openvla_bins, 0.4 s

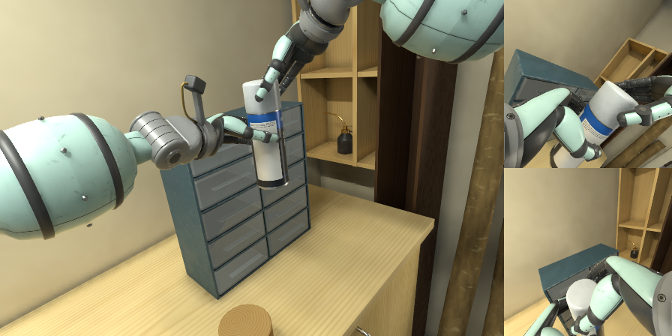R 22 -141 537, -53 75 39, 12 -39 91, 83, tips 16 -3 125, 22 96 126, 3 95 126, -12 96 121. L 25 -66 562, 92 9 37, 32 32 -89, 60, tips 14 -10 125, 21 -84 125, 4 -85 125, -13 -83 122. Camera 618, -13 -92 -37

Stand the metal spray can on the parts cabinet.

159 111 117 128 128 128 220 128 128 128 128 128 128 128 128 128 128 128 128 122 119 129 127 124 126 119 128 128 128 128 128 128 128 128 128 128 128 128
